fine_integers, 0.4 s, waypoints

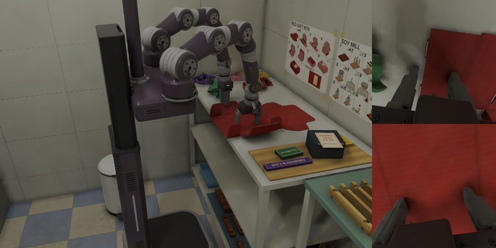R 451 44 17, 0 21 -98, 100 0 0, 94. L 450 320 15, 0 -9 -100, 0 -100 9, 50. Base. Camera -213 -1230 768, 24 85 -47, 96 -29 -3
45114,4445,1730,-21176,-21082,-2207,9379,45018,32003,1500,30544,-39,-24,5002,0,0,0

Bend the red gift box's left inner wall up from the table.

45073,4514,1051,-21134,-21099,-2214,9383,45222,30933,1330,30503,-35,-65,5031,8,-11,-4
